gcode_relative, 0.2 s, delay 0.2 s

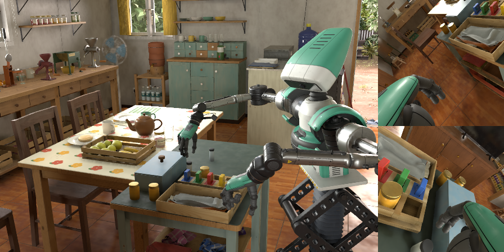R 547 -290 918, 0 0 -100, 64 77 0, 44, tips 15 17 124, 23 77 126, 6 76 125, -10 40 66, -21 39 59. L 413 417 1003, 0 -1 -100, -78 63 0, 57, tips 15 -11 124, 24 -83 125, 6 -83 125, -10 -40 66, -22 -39 59. Base. Camera 590 1484 1594, -2 -96 -29, -100 3 -2

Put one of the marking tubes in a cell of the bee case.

T1 G91 G1 X0.8 Y-1.2 Z-14.6 A0.0 B0.0 C0.0 S33.9
T1 M100 (thumb) 0.0 3.9 -0.5
T1 M100 (index) 0.0 -1.9 -0.5
T1 M100 (middle) 0.0 -1.9 -0.5
T1 M100 (ring) 0.0 1.1 -0.5
T1 M100 (little) -0.3 1.0 -0.5
T2 G91 G1 X0.0 Y0.0 Z0.0 A0.0 B0.0 C0.0 S57.0
